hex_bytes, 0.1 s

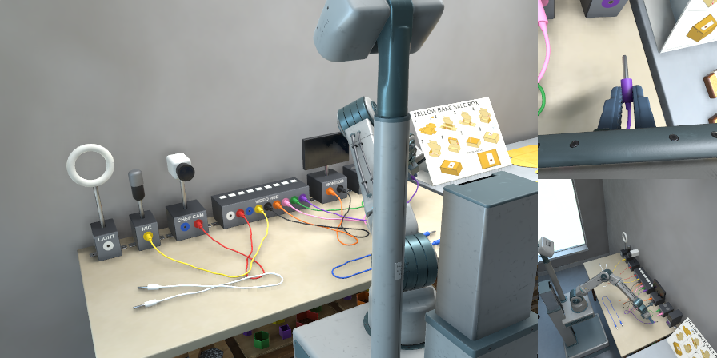R 465 607 1570, 34 74 57, 85 -51 16, 12. Base. Camera 703, -2 35 94, 100 6 0

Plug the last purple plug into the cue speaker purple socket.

85882B8EF81787A747FFF800800800
